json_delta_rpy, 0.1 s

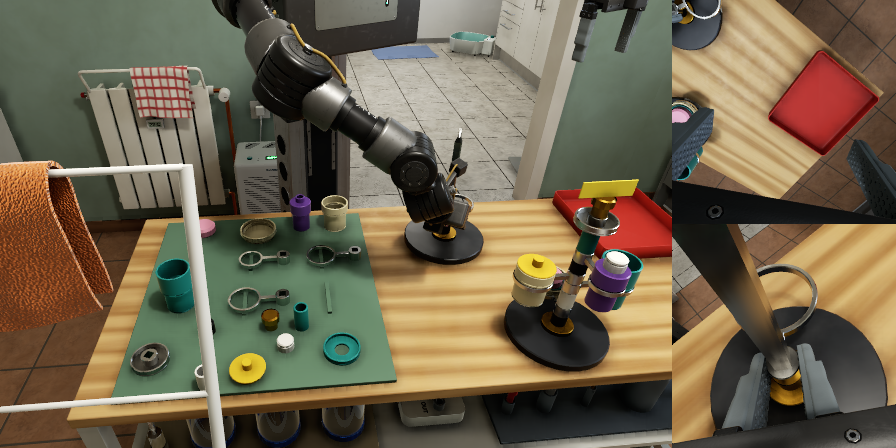R 498 8 65, -41 64 -66, 84 54 0, 23. L 562 264 393, 0 0 -100, 0 100 0, 110. Base. Camera 1121 -602 647, -71 39 -58, 48 87 0

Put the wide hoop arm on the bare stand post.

{"right": {"grip": 0.33}}
